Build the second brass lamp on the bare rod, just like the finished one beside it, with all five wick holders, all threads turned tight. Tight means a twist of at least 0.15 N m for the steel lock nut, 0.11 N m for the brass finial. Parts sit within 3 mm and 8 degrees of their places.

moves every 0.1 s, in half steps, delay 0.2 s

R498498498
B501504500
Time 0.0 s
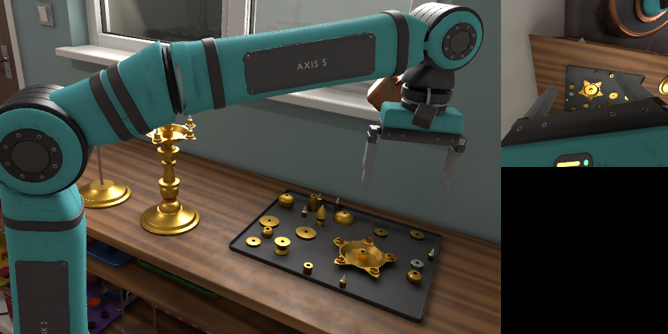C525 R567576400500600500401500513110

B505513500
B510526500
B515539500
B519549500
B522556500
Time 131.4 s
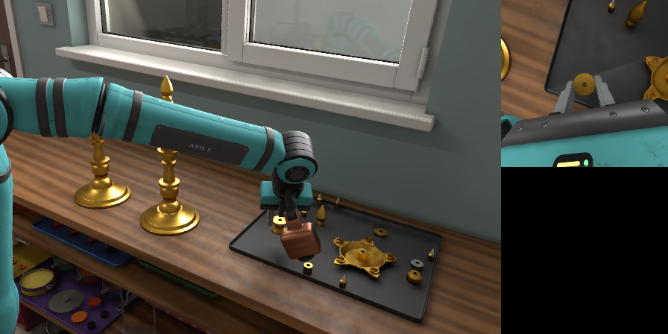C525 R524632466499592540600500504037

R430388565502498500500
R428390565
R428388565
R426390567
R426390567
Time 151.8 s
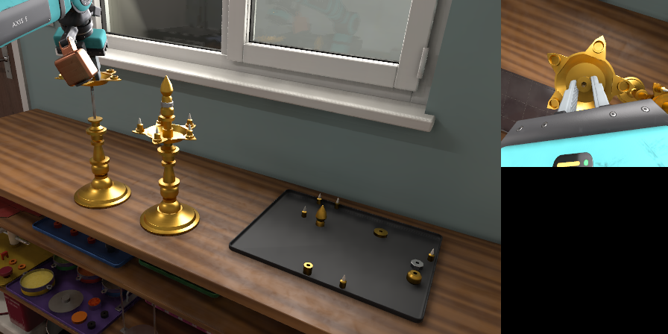C525 R401570521498591540600500505026

R499596496500502500500
R499604496
R500604498
R499570496
R499544496
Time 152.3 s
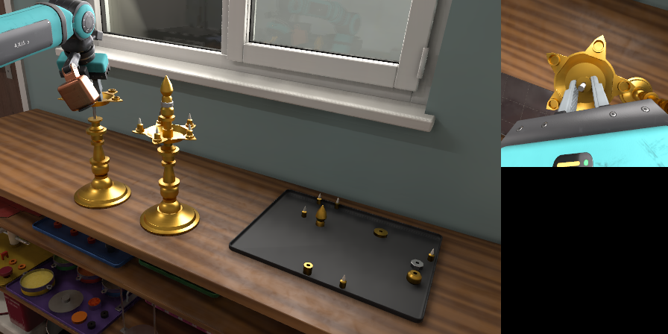C525 R401590521499591541600500504026

R499520496
R499506496
hold
hold
hold
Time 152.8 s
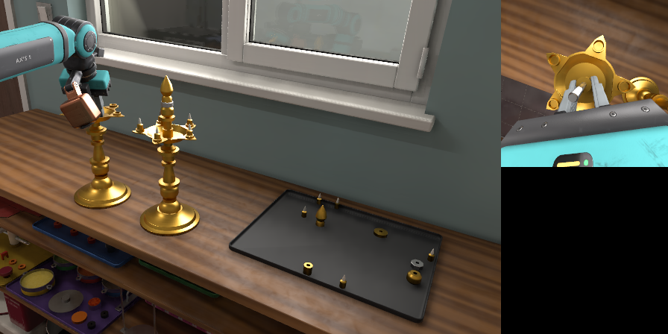C525 R401594521499591540600500504026

R500498498500500500518
hold
hold
hold
R500488498
R501470496
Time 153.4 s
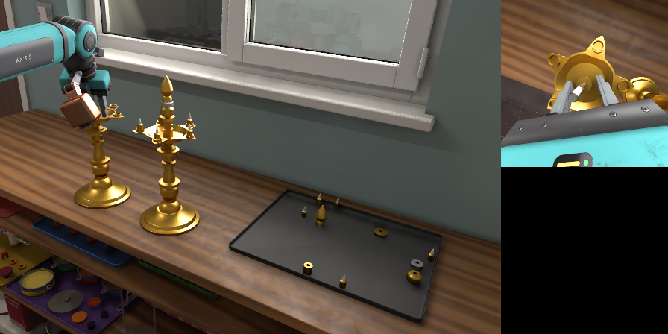C525 R401594521499592540600500504044

R507458484
R518456464
R531458446
R541462432498498500500
R560456437496496499500
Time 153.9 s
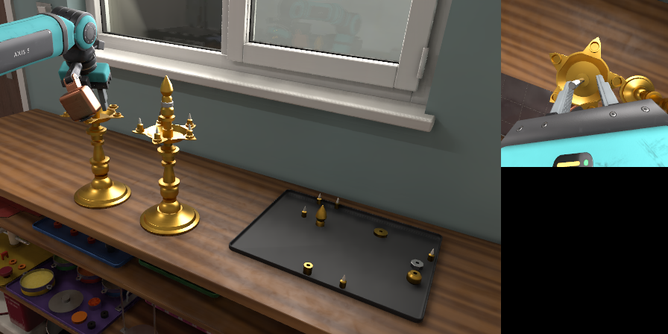C525 R403588517499592540600500504044

R588448456492494499500
R612440480488494498500
R629436497486492498500
R636440508486492498500
R640446513486492498500
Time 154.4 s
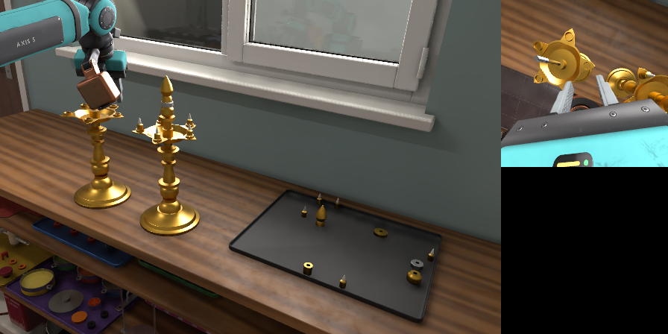C525 R423576509497594534600500509044

R644458512486492497500
R645472511484492497500
R649488510486490497500
R648508507486490498500
R646526503488490498484
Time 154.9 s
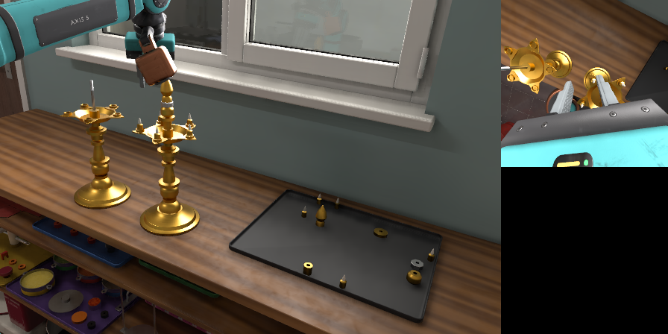C525 R452569512496597524599500515044

R644542499488492498500
R638556496488492495500
R635566495488492495500
R629576493488492497500
R626582491490490497500
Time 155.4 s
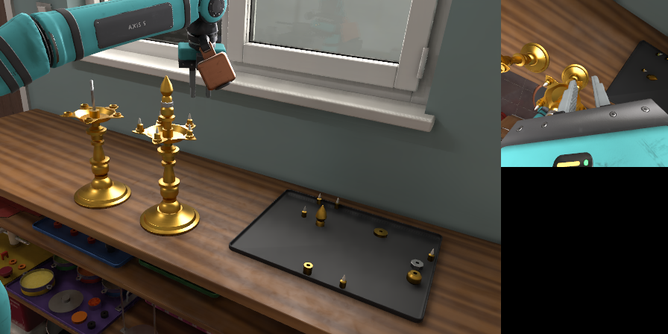C525 R478578512496599517598500521028

R621588487490490497500
R616592484493492495500
R613596482493492497500
R612598482493492496500
R611600481493492496500
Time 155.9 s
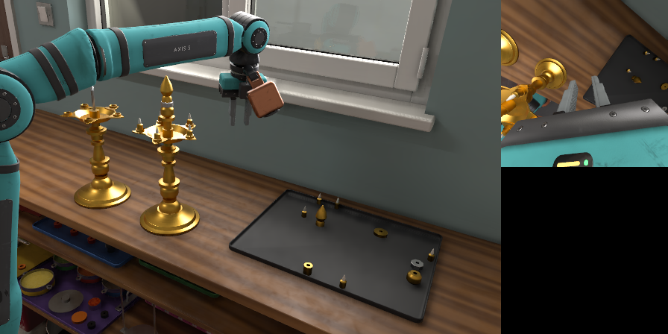C525 R503596510497599511596500527028

R609600481493492496500
R608600481493492496500
R609600480491492495500
R610600482491492495500
R607600481493492496500
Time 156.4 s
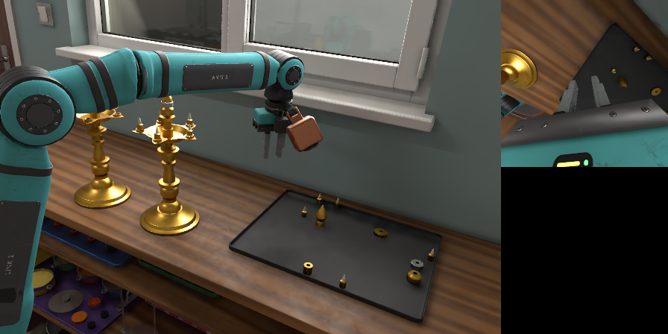C525 R528618506498600504594501534028

R599600483493492496500
R587596483495494496500
R563586487495496496500
R537570493
R515550495
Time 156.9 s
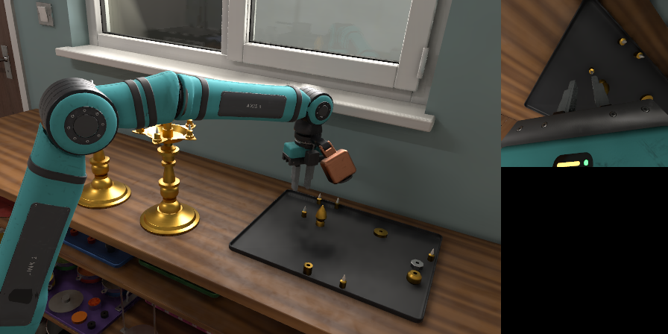C525 R546637503499600500593501538028

hold
hold
hold
hold
hold
